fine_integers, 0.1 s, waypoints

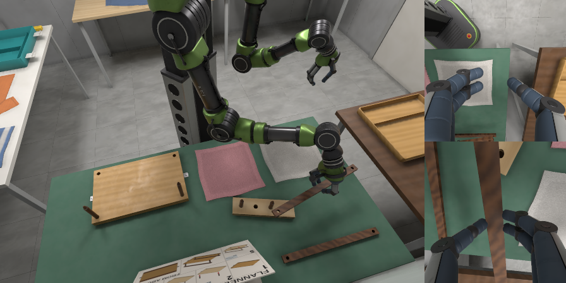R 577 -124 950, 1 0 -100, -89 45 -1, 21, tips 0 -20 145, 12 18 146, -12 18 146. L 374 294 1068, 0 0 -100, 72 70 0, 36, tips 0 27 145, 12 -26 147, -12 -26 146. Base. Camera 502 -658 1773, -37 47 -80, 81 58 -4
57714,-12362,95044,-16497,26674,-109,2097,0,-1999,14491,1151,1822,14631,-1152,1795,14637,37355,29421,106794,12258,28922,45,3573,0,2695,14521,1152,-2623,14681,-1152,-2552,14610,0,0,0

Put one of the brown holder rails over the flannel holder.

56149,-11940,96078,-16709,26609,-59,674,0,-819,14103,1151,956,14348,-1151,741,14293,37428,29371,106780,12171,28935,-12,3592,0,2731,14517,1152,-2586,14618,-1152,-2586,14618,-60,-40,-1
